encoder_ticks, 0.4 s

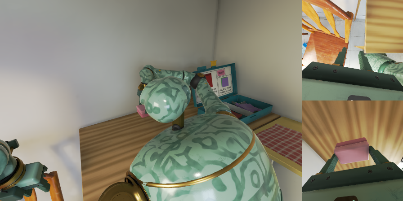R joints 138 38 -92 93 -102 110 -53, 593 -146 156, 7 20 -98, -97 26 -1, 93. L joints 146 101 -79 132 159 -130 59, 398 395 153, 34 -16 -93, -42 -91 0, 38. Torso joints 87. Base. Camera -63 294 544, 73 -56 -40, -63 -77 -8
3621,2475,1005,3107,887,3295,1449,93,3711,3195,1154,3551,3860,567,2723,38,87,0,0,2048

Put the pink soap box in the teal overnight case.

3638,2545,1016,3205,893,3315,1492,87,3710,3195,1154,3552,3859,567,2723,38,87,0,0,2048
